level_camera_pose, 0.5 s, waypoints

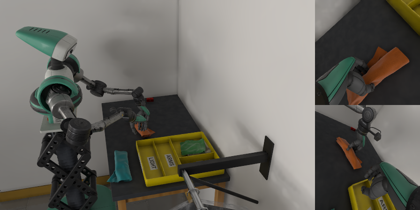R -138 938 1467, 4 100 9, 55 -10 83, 26, tips 15 26 124, 21 68 125, 4 67 125, -13 68 122, -28 69 109. L -142 1029 1696, -45 88 -15, -83 -47 -31, 36, tips 16 -20 124, 21 -71 126, 4 -71 125, -12 -68 122, -27 -67 109. Base. Camera 1069, -1 47 88, 100 3 0
R465734617504600509555490583026t500500500i500500500m500500500r500500500l500500500 L465757674455588485417453469036t500500500i500500500m500500500r500500500l500500500 B500500500

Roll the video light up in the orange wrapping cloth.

Rt499499500m500501501 L465757674445582483423443474021t500492499i500506499m500503499r500502500l500501500
